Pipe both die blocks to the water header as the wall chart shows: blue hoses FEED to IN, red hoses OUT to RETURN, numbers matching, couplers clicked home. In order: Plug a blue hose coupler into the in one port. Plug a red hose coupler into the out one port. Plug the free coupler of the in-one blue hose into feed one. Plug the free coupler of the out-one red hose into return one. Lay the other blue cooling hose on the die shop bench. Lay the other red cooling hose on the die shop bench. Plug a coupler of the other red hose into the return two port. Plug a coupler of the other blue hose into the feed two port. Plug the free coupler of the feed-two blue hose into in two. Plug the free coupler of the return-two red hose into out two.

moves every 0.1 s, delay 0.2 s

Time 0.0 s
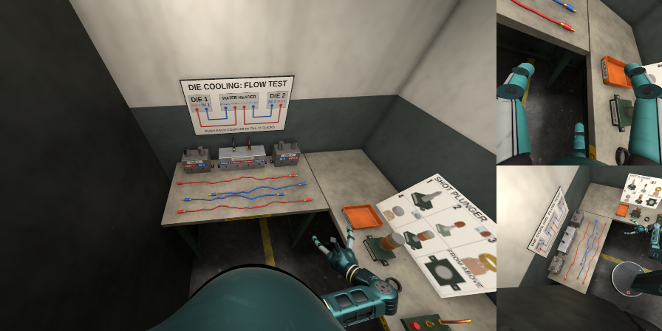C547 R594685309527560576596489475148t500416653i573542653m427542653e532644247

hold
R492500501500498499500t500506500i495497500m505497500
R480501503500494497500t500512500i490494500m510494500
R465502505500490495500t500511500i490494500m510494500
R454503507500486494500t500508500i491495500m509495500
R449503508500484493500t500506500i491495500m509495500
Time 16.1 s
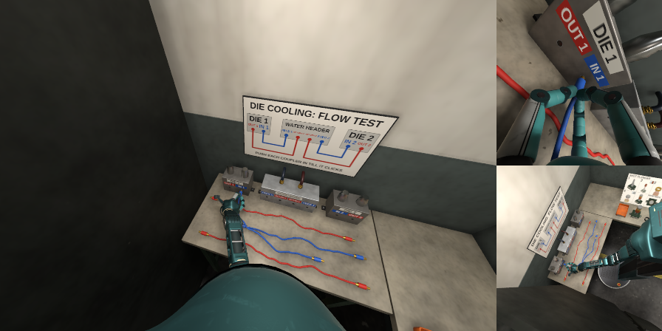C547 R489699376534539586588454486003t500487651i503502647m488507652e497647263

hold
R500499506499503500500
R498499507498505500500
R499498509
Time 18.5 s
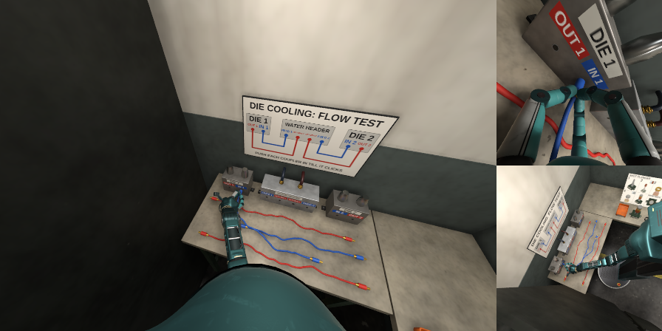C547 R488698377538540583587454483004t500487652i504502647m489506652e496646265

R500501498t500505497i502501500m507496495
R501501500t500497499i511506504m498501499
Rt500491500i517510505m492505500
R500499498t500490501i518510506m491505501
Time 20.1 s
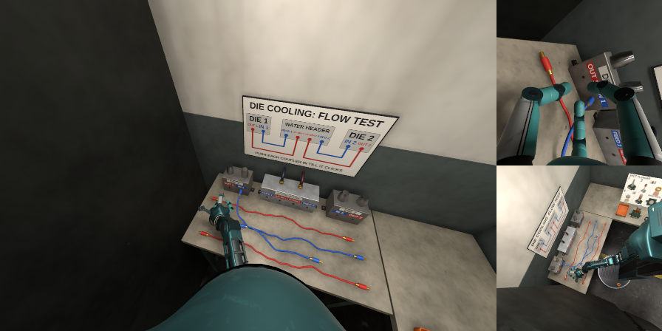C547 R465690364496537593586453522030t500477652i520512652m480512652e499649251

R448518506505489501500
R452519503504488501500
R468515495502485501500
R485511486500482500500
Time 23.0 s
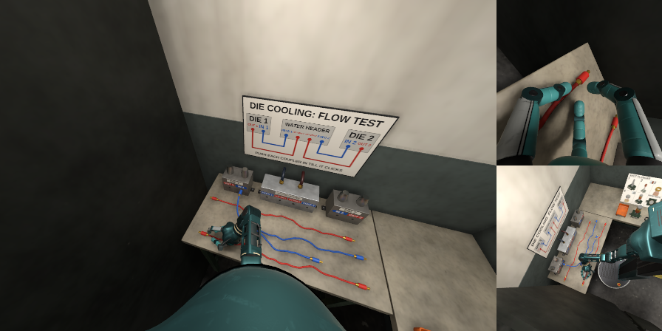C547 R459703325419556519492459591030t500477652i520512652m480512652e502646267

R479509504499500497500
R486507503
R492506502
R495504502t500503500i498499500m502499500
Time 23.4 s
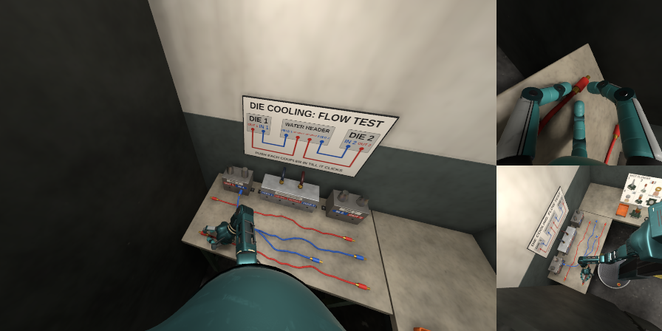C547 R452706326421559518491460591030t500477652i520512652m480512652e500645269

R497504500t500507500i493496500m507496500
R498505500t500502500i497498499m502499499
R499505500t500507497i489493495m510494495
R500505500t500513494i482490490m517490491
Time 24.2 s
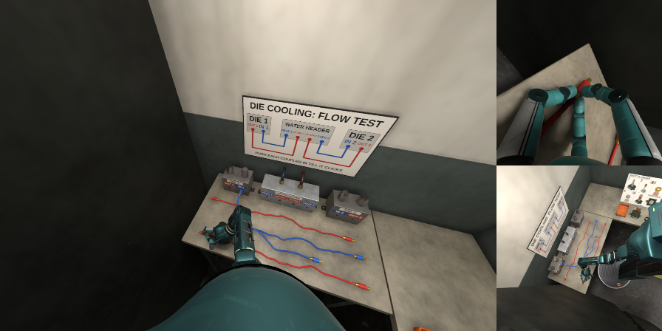C547 R450707327421559518491460591009t500487650i510506649m489506650e499644271

hold
R500500500
R500496499
R500490499
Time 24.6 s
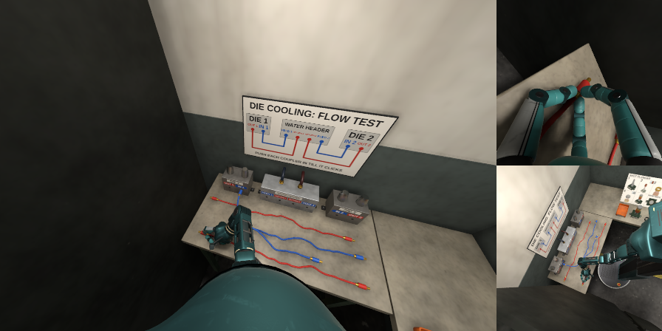C547 R450707327421558518491460591008t500487650i510506649m489506650e499644271

R500486499
R500484500t500508497i494497497m511494495
R500485500
R500489500t500509496m511494494
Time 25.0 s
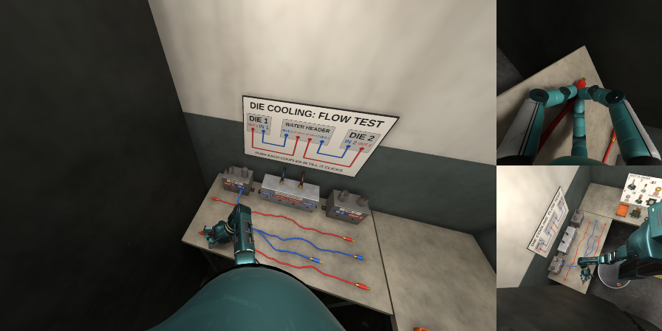C547 R450703327422559518491460591005t500487651i506503648m489506650e499645269

R500494500i494497497m512493494
hold
hold
hold
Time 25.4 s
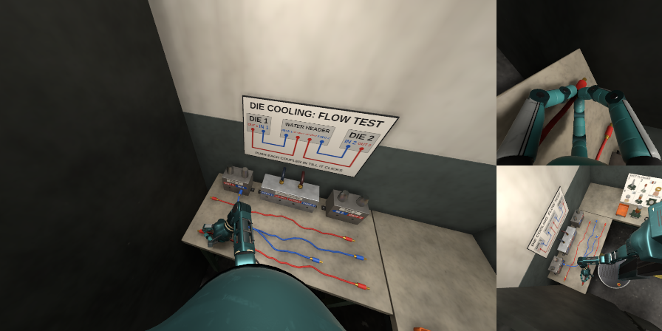C547 R450699327421559518491460591006t500486651i506503648m489506651e500645268

R501499504501505501500
R503499508501510501500
R505499512501514501500
R506499515500517502500
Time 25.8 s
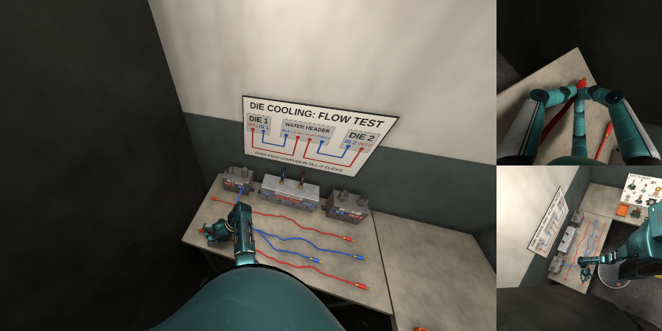C547 R451699328422558522495459591006t500486652i506503648m489506651e500645267

R507499516501519502500
R507499517501519502500
R506499517501519502500
R506499517502519502500
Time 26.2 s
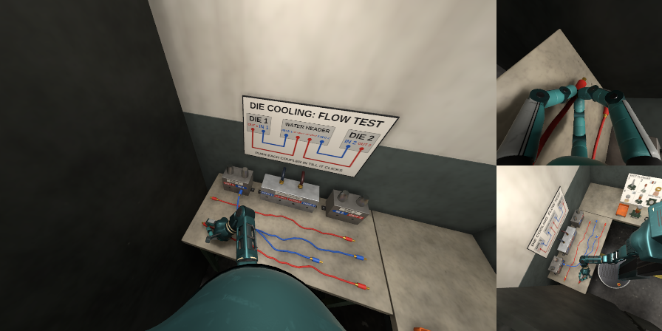C547 R453699335428556541518459589006t500486652i506503648m489506651e501647263

R506499516502519501500
R506499517502518501500
R505499517501518501500
R505499517502519502500
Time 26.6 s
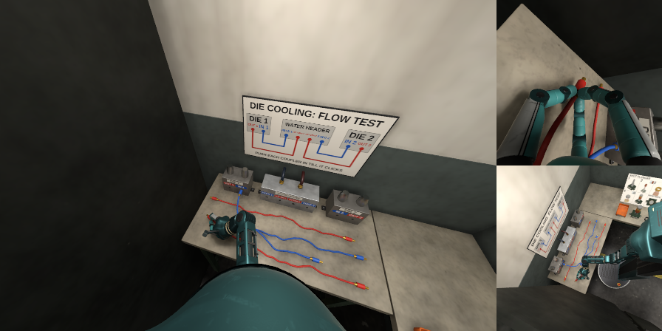C547 R456698342441554560542458580005t500486652i506503648m489506651e501648258

R505499517502519502500
R506500516502519501500t500511495i493496496m513492492
R505499516502519500500t500510495i494496496m512493492
R505500516502519500500t500511495i493496496m513492492
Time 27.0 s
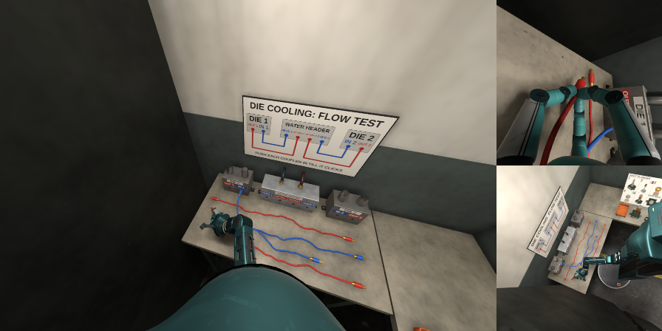C547 R459698350458551574563458565005t500486652i506503648m489506651e501649254

R505500516502518501500t500513494i491495495m515491491
R504501515502518501500t500514493i489494493m517490489
R504500516503519500500t500513493i491495494m515491490
R504500516503519500500t500511495i495497497m514492492
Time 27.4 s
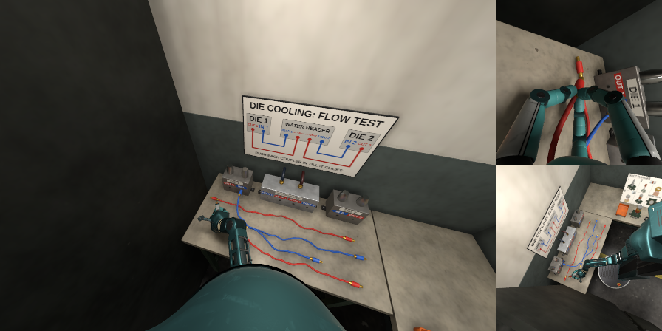C547 R461698356476550583576456548005t500487652i505503648m489506651e500649253

R505500516502519500500t500513494i493496496m516491491
R505501516502518500500t500515493i491495494m517490489
R504501517502519500500t500516492i490494493m519489488
R504501518502518500500
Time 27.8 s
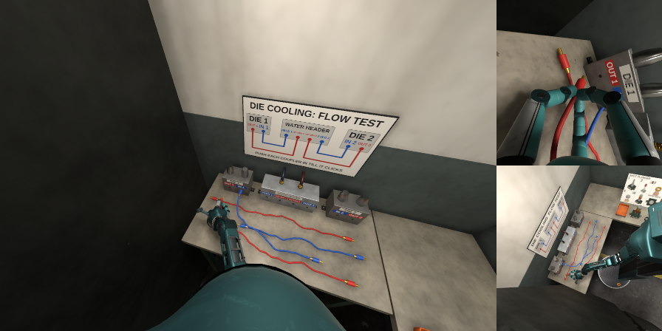C547 R464698364502546589587455521003t500487652i503502648m489506652e498648255

R504501519502516500500
R505501518502514500500
R505500517501510500500
R504499516501506500500
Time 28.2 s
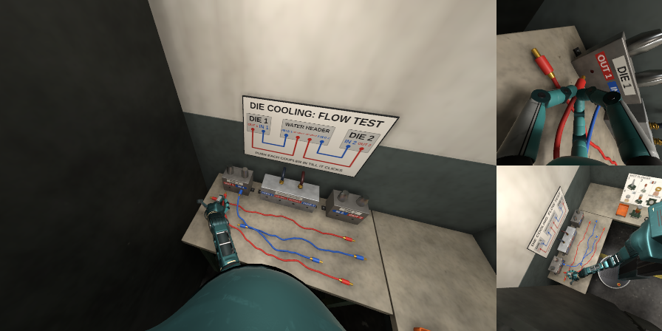C547 R467699372524543587589455498002t500487652i503502647m489506652e494647262

R503500510500503500500t500514493i492496495m516491490
R502500504t500511495i495497497m513492492
hold
hold
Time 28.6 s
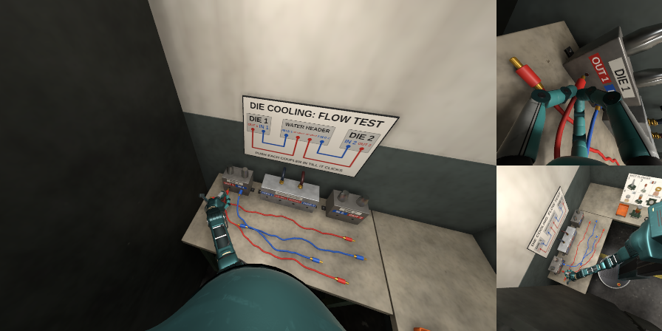C547 R469699377531542585589455491002t500487652i503502648m489506652e490644268

R500500499t500512494m514492492
hold
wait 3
R501499502
R503498504
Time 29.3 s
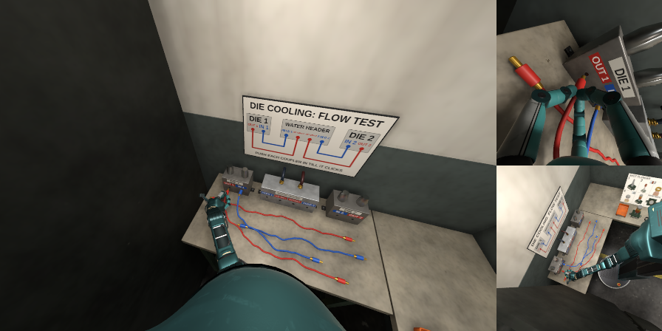C547 R469699377531543585589455491003t500487652i503502648m489506652e491644268

R503498505
R502499504
R502500504
R502500505
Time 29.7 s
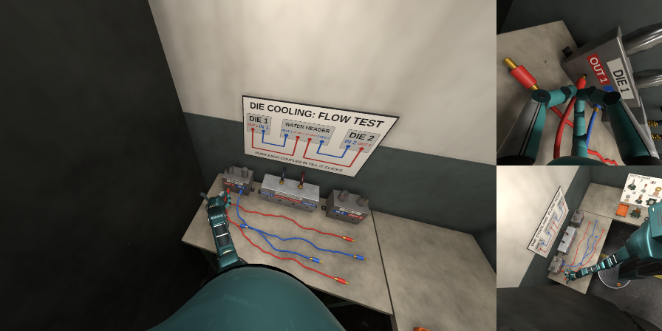C547 R470698378531543585589455491003t500487652i503502648m489506652e491644269

R501499506
R501499506
R502500505
R502500506t500513493i493496495m516491490
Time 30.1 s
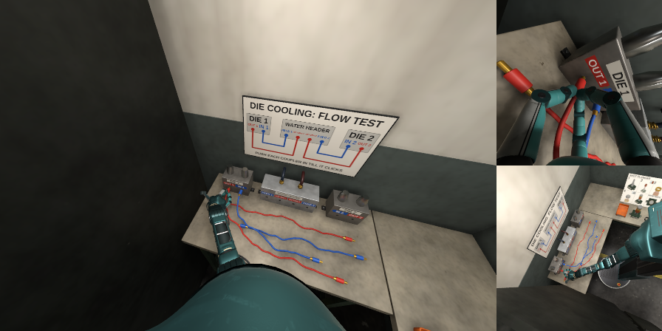C547 R470698380531543585589455491003t500487652i503502648m489506652e490643271

Rt500515492i491495494m518490488
Rt500516491i490494493m520488487
R501500505
hold
hold
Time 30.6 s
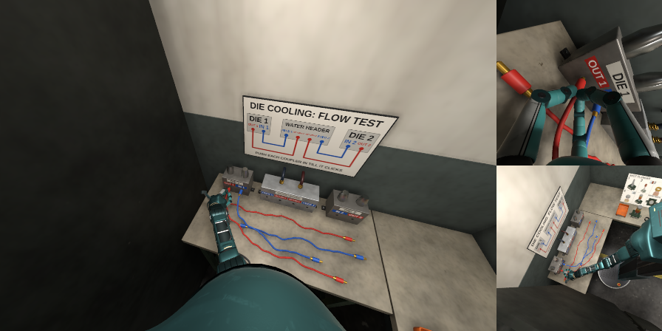C547 R471698381531543585589455491002t500487652i503501647m489506652e490643273

hold
hold
hold
R500500504499503500500
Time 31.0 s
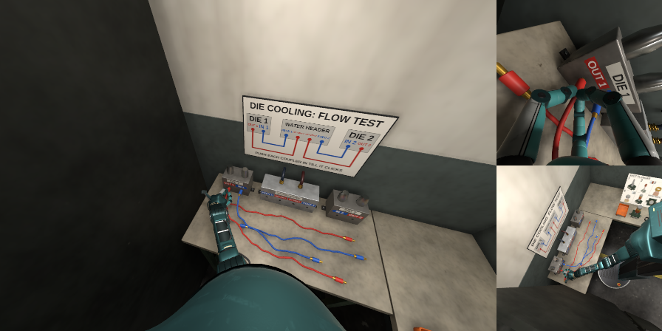C547 R471698382531543585589455491002t500488652i503502647m489506652e490643273

R499499506498505500500
R499499507499504500500
R501499509
R503499511
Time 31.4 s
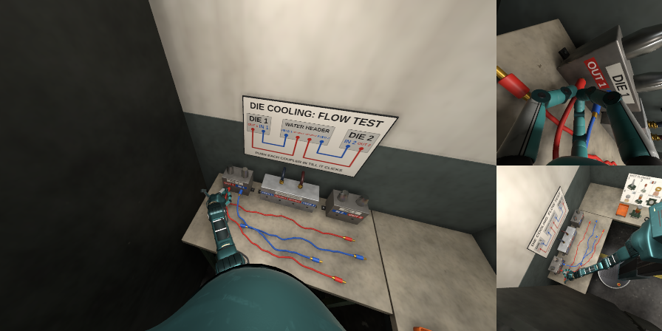C547 R470698383534544583588454488002t500488652i503501647m489506652e489642275

R505498514
R505498516
R505498519t500514493i493496496m517490489
R505499520t500510496i497498499m513492493
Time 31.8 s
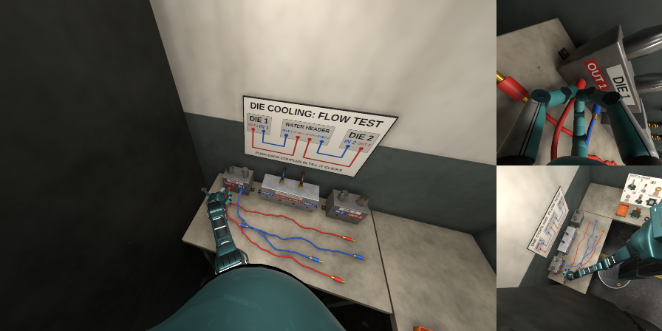C547 R471698384535545582588454488001t500488651i501501646m489506652e489641278

R505498519t500508497i500500501m511494495
R506499519t500505498i504502503m507496497
R505499517
R504499511
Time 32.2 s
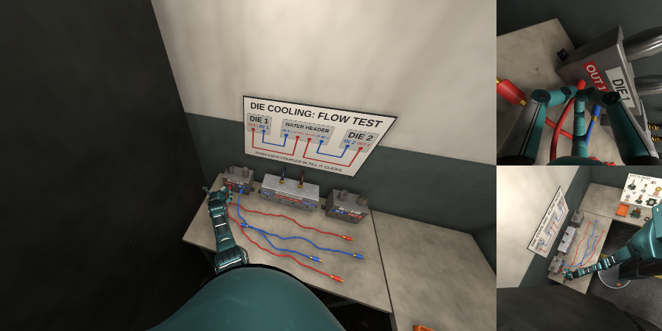C546 R471698387535545582588454488001t500488652i501501646m488507652e489640281

R502500504
R500501498
R498501494
R498501493
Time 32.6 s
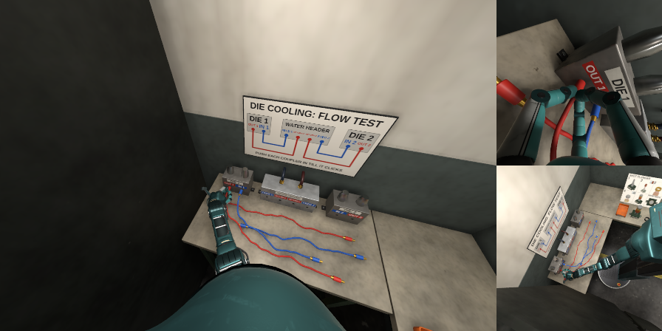C547 R471698384534545583588455488002t500487652i501501646m488507652e489641277

Ri502501502m508495496
Rt500507497i499500500m509495495
Rt500508496i497498498m510494494
Rt500509496i496498498m511494494
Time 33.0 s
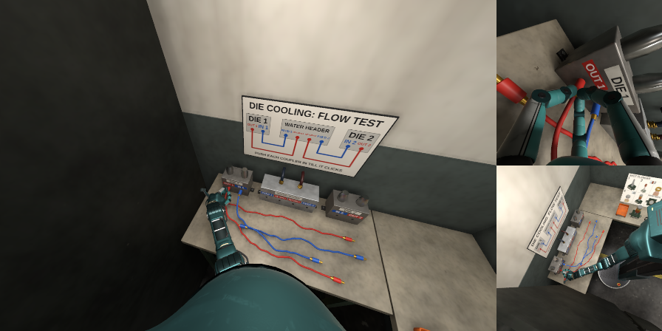C547 R470697382535543583588455487004t500487652i504502649m489506652e488642274

Rt500510495i496498497m512493493
Ri496498497
R500501498t500505497i501501500m507496495
R500501500t500496499i511506503m498501498
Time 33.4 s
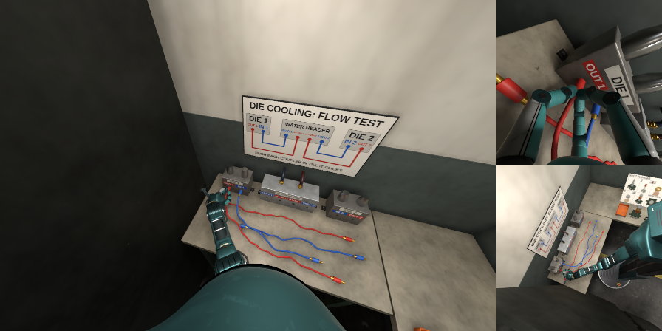C547 R470697382535543583588455487002t500488652i502501648m489506652e488642274

R500501500t500490500i517510505m491505500
R499500498t500489501m490506501
R497491491i509505502
R496481483500501500500m497502501
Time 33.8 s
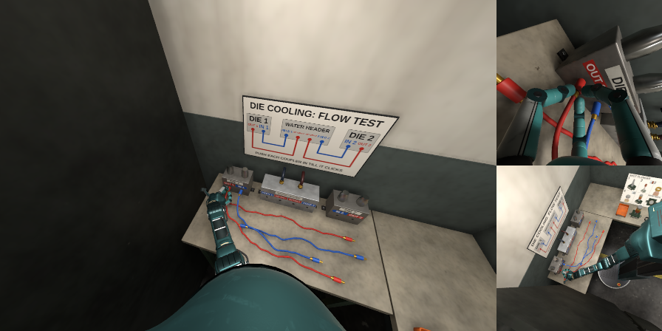C547 R470698383535544583588455487013t500484651i511506650m487508651e488641275

R507478473499507501500t500499500
R521482467499513501500t500501500
R534492466499517501500t500501500
R539500468499519501500
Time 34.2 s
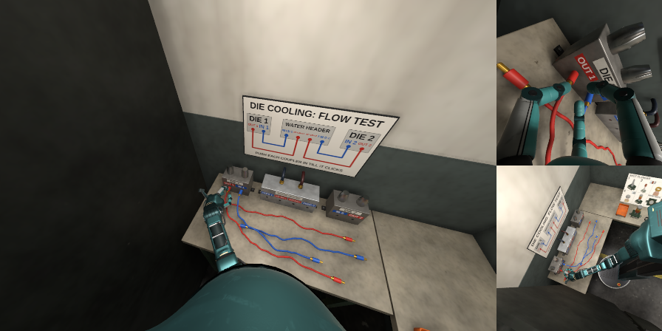C547 R472691374539545580588455482031t500476653i520511652m480512653e490645267

R542505469498520501500
R542506470498520501500
R543506469498520501500
R543505469499521501500
